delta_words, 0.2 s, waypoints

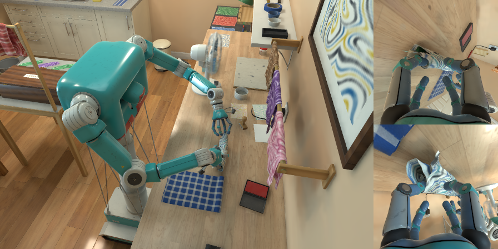R 158 1018 843, 44 68 58, -11 -61 79, 45, tips 0 -30 124, 29 0 123, 0 29 123, -29 0 123. L 189 1013 1002, 18 68 -71, 89 -43 -18, 44, tips 0 28 123, 29 0 123, 0 -29 123, -28 0 123. Base. Camera 2011, 0 69 73, 100 1 0

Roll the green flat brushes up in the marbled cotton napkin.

R left 5 down 1 away 7 tipaway 1 close 16t500509497i500500500m500500500r500500500 L left 7 down 2 near 4 tipnear 1 cw 1 tipleft 1t500500500i487500496m500500500r500500500 B500500500
